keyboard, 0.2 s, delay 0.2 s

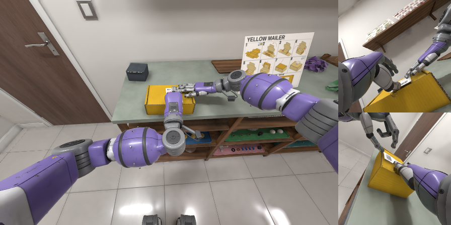R 129 428 445, -33 94 11, -90 -34 26, 30, tips 55 104 75, 26 143 97, 4 154 101, -18 145 98. L 29 346 371, 1 57 82, 3 82 -57, 26, tips 15 -26 125, 24 -68 125, 6 -67 125, -10 -40 66. Base. Head 0 50. Camera 1317, 0 77 64, 100 0 0

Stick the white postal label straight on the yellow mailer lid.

R> x15 ring 1 -2 1 L> a13 r3 w6 k6 e4 j2
